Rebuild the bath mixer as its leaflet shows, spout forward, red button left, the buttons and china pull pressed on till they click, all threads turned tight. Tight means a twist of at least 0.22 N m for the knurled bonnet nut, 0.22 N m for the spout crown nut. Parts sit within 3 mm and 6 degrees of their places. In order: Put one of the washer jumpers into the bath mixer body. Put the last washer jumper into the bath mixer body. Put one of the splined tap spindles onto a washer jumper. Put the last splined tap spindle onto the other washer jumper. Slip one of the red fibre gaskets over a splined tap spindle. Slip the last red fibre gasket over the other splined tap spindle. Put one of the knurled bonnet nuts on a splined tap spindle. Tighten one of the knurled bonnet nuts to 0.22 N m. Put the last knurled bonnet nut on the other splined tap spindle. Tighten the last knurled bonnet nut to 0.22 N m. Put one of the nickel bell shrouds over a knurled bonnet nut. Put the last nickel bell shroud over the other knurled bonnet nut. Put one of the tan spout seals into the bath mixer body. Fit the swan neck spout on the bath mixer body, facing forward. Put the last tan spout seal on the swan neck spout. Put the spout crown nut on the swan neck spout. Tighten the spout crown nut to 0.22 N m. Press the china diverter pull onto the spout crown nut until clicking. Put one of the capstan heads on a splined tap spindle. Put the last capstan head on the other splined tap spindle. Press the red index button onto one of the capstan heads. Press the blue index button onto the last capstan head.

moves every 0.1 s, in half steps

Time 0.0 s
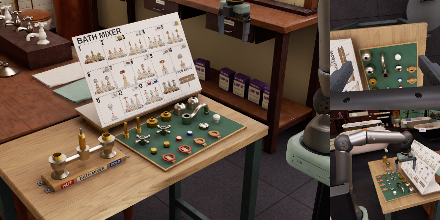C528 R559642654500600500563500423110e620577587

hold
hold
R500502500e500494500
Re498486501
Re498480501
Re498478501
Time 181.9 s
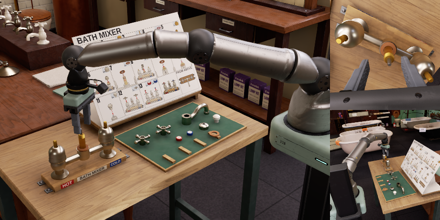C528 R431679554499600500467500406053e521609548

R567482556502486499500e543406490
R575502561501484497500e543418496
R578508564499482498500e540426510
R577510567500482500500
R577516565502484499500
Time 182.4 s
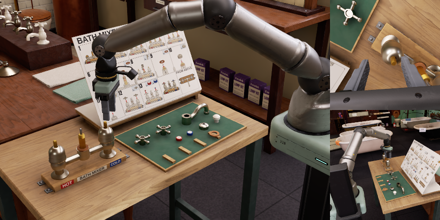C528 R452678571499600500482500402053e533586549

R575520561502484499500
R574524564499484498500
R574524564499484498500
R573526562500484500500
R575526561500484500500
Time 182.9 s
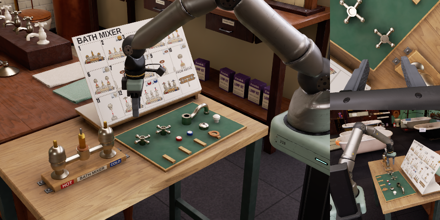C528 R473685588499600500498500400053e541575557

R576526563502484499500
R574526564502484499500
R573524562499484498500
R574526564499484498500
R573526562500484500500
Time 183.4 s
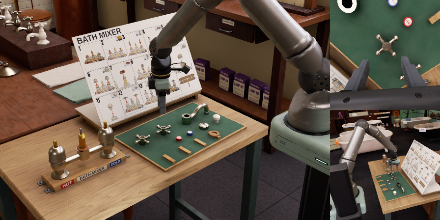C528 R494692606500600500514500401053e547570569

R575524561500484500500
R576526563500484500500
R567526558500484500500
R554528546500488500500
R538528530500492500500
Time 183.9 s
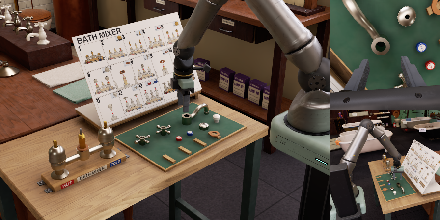C528 R513700621499600500528500404053e552569582

R517524515
R503518503
R500514500
R500508500
hold
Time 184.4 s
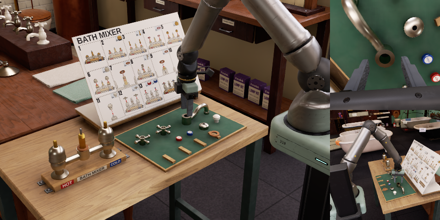C528 R515705623500600500529500404053e551572586

hold
hold
R500514500
R500528500e481518501
R500532500e479522502
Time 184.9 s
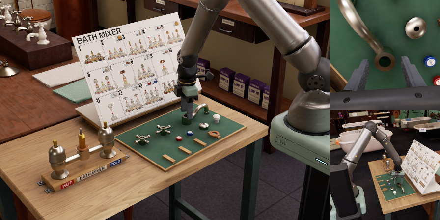C528 R515709623500600500529500404053e549574586

R500530500502500499500e484520508
R500528500
R500524500
R500514500
hold
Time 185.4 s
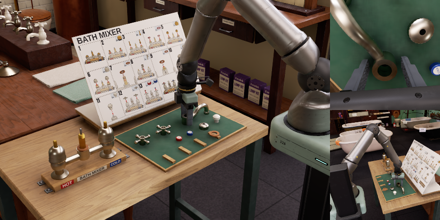C528 R515714623500600500529500404053e545578588

hold
R500498500500500500460
R500500500500500500460
R500500500500500500462
hold
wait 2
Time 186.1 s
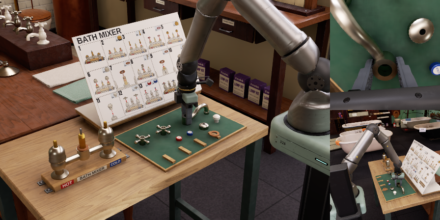C528 R515714623500600500529500404036e545578588

R497482497500502500500
R488462492500506500500
R468450474500518500500
R447448456500528500500
R433452442501534497500
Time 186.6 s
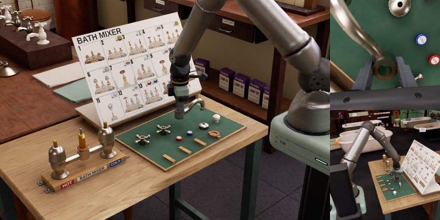C528 R506703616500600500513500401036e546573579

R427458440501538497500
R427460440500538500500
R427460440500538500500
R427460440500538500500
R427462438500538500500
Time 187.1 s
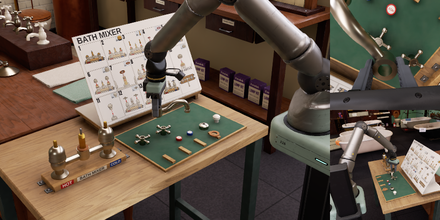C528 R485692599500600500476500403036e542574562

R427460440500540500500
R429460439500540500500
R429460439500538500500
R427460440500538500500
R427460440500538500500
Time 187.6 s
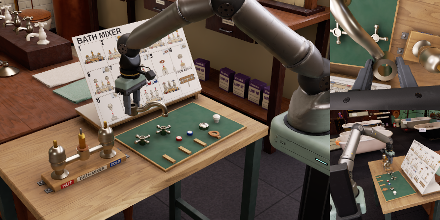C528 R465681582500600500441500419036e538580549

R427462440500538500500
R427468438500540500500
R426472436500540500500e467554470
R423480435500540500500
R421486434500540500500
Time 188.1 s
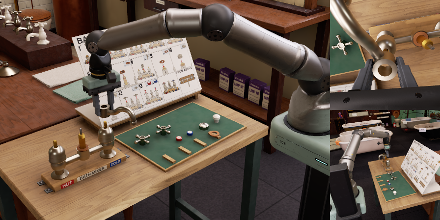C528 R444673564500600500415500448036e530593541

R423492440500540500500
R428496442500538500500
R445514453498530501500
R464532469498520501500
R482532486499510503500
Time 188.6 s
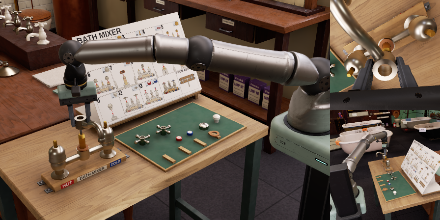C528 R429677552501600501403501474036e519617546

R494522496
R500512500
R499510503
R501504502499500498500
R502498499
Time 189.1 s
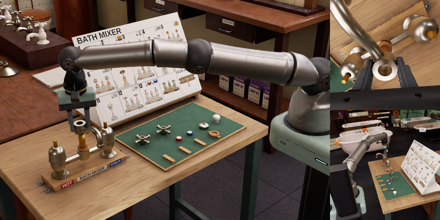C528 R428680552500600500403500474036e519619546

hold
hold
R500500500
R500504500
R501508502497500499500
R503510501
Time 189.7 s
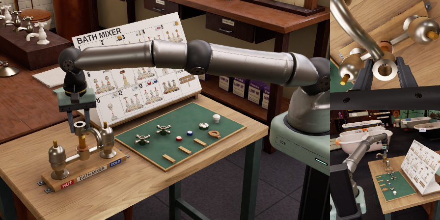C528 R428682552500600500403500474036e518620546

R503510501
R502510499
R500508500
R500510500
R500512500
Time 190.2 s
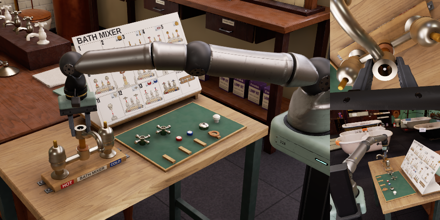C528 R428685552501600500403500474036e518621546

R500510500
R500508500
R500510500
R500510500
R500510500
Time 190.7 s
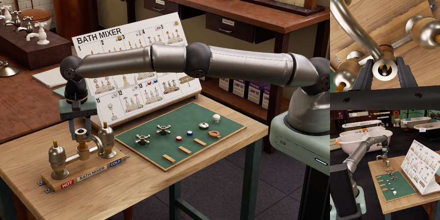C528 R428688552500600500403500474036e518622545

R500508500
R500508500
R500510500
R500510500
R500510500
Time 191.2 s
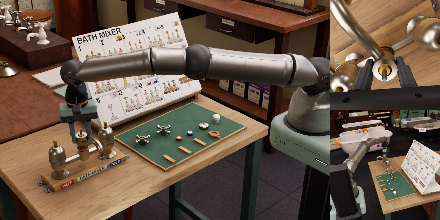C528 R428691552500600500403500474036e518623545

R500510500
R500510500
R500508500
R500508500
R500508500
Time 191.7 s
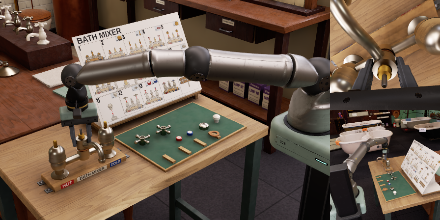C528 R428694552500600500403500474036e518624545

hold
hold
R501502502500500500510
hold
R500500500
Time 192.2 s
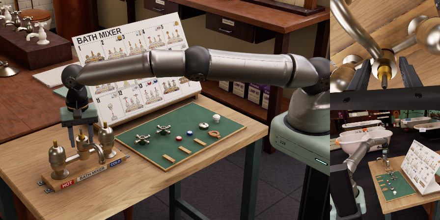C528 R428695552500600500403500474046e518624545

hold
R500498500
R500482500
R500460500
R503432501
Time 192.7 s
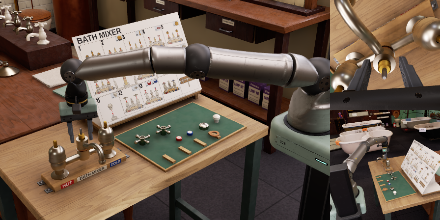C528 R428689552500600500403500474046e518622545

R508416503500500500507
R527434513500494500500
R549466522500488500500
R566484526500486500500e545408457
R579496534502482499500
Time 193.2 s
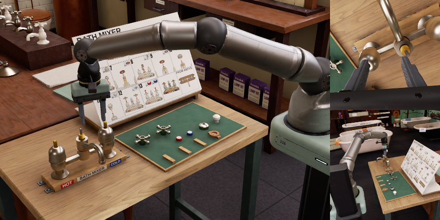C528 R440676557500600499406499465053e526602539

R591508540502480499500
R596516542500480500500
R595520540499480498500
R595526540501478497500
R593528541502478499500
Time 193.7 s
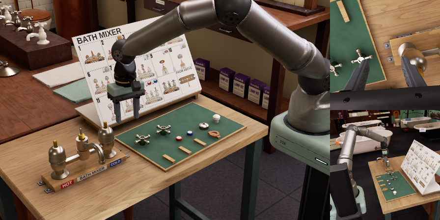C528 R467682568500600500416499447053e539581537

R592528539502480499500
R591528540501480497500
R592530539499480498500
R592528539499480498500
R593528541500480500500
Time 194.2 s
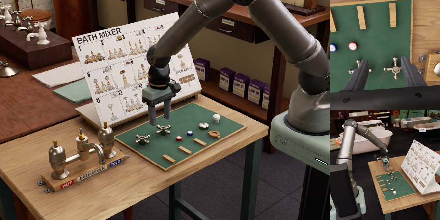C528 R493690579500600500428500431053e548570544

R591528540500480500500
R591528540501480497500
R592530539501480497500
R592530539500480500500e518484540
R592528539500480500500
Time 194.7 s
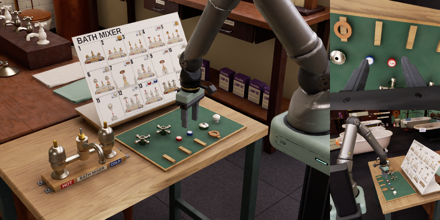C528 R519698590500600500443500418053e554564555

R592528539499480498500
R588528539499480498500
R575530533500484500500
R556530523500488500500
R530526512
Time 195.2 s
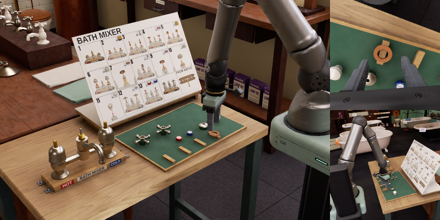C528 R539706598500600500456500410053e558563572

R510522503
R500516500
R498510501
hold
hold
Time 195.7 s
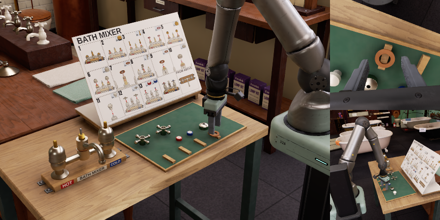C528 R539710598500600500456500410053e555565576

R500502500500498500500
R500512500
R498520501
R498522501
R500520500
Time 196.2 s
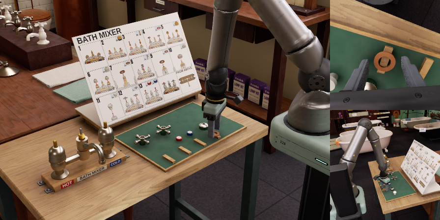C528 R539714598500600500457500410053e553567579

hold
R500502500
hold
R500500500500500500460
R500500500500500500460
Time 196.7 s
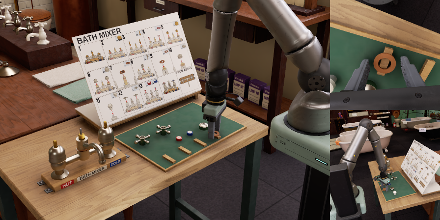C528 R539715598500600500457500410037e553568580

R500500500500500500460
R500500500500500500490
R500500500500500500490
R500500500500500500490
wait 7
R495480498
R485462495
R459456482
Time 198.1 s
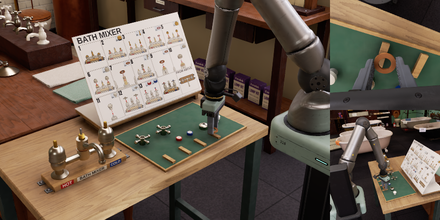C528 R536709597500600500457500410035e554566576

R428458470
R412462461
R409466460
R408468461
R407468459
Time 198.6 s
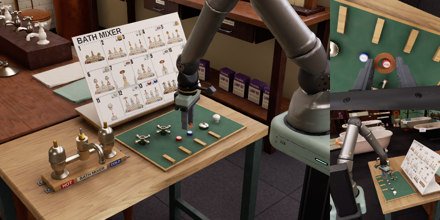C528 R512699587501600500457500410035e552566556

R408468461
R408470461
R406470461
R407468459
R407468459501500502500e476528466
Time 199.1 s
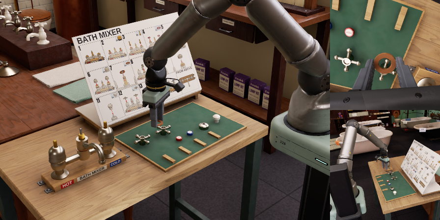C528 R486690576501600500457500410035e547571547

R408468461
R408470461
R408470461
R407470459
R407470459
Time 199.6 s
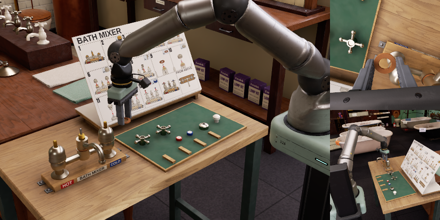C528 R459681565500600500457501410035e538581541

R407474459
R405478460
R408484461
R411488464
R426504469
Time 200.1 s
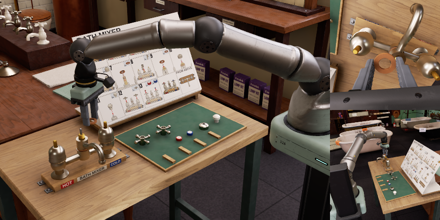C528 R434676554501600501457501410035e524602543

R441524476
R466530485
R488526496
R497514499
R500512500
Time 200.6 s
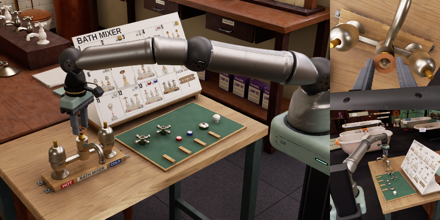C528 R428682552500600500456500410035e518618548

R500508500
hold
hold
hold
R500504500
R500508500
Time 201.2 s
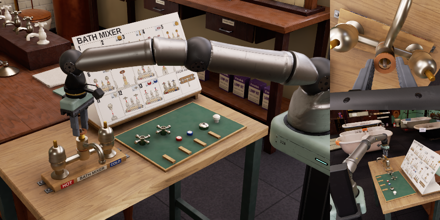C528 R428683552500600500457500410035e518618547

R500512500
R500512500
R500512500
R500510500
R500510500
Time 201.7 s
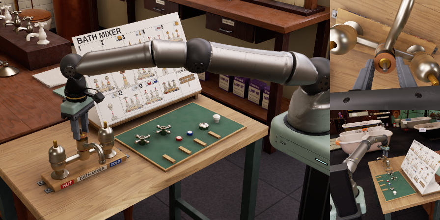C528 R428687552500600500457500410035e518619547

R500510500
R500510500
R500508500
hold
hold
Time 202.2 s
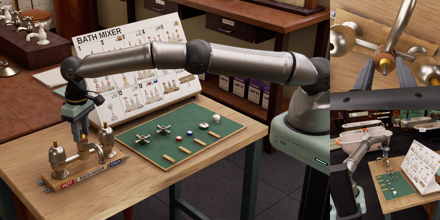C528 R428689552500600500457500410035e518620547

R500498500500500500511
hold
hold
R500484500
R500462500
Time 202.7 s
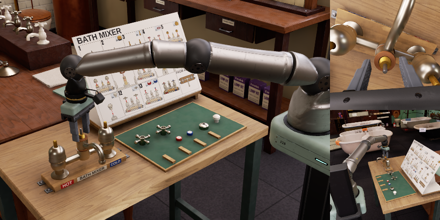C528 R428686552500600500457500410046e518619547

R517444511500498500500
R540440525500498500505
R564460537500496500500
R582490550500494500500e550398479
R590510555499494498500
